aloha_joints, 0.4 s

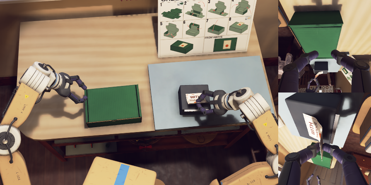R joints 149 68 -115 102 -75 36 -46, 424 -349 147, 29 48 -83, -96 7 -29, 0, tips 0 -12 146, 0 1 145. L joints 129 14 -108 56 -70 54 -34, 515 99 164, 0 -54 -84, 100 1 -1, 25, tips 0 22 146, 0 -21 146. Torso joints 273. Base. Camera 7 -56 1389, 37 -5 -93, -11 -99 1
[2.255, 0.246, -1.887, 0.969, -1.228, 0.945, -0.600, 0.20, 0.000, 0.022, 0.146, 0.000, -0.021, 0.146, 2.609, 1.184, -2.015, 1.780, -1.304, 0.636, -0.811, 0.00, 0.000, -0.012, 0.146, 0.000, 0.001, 0.145, 0.273, 0.000, 0.000, 0.000]

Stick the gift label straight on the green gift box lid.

[2.256, 0.245, -1.888, 0.969, -1.228, 0.946, -0.601, 0.20, 0.000, 0.021, 0.146, 0.000, -0.020, 0.146, 2.644, 1.054, -2.070, 1.599, -1.308, 0.718, -0.878, 0.00, 0.000, -0.008, 0.144, 0.000, -0.002, 0.143, 0.273, 0.000, 0.000, 0.000]
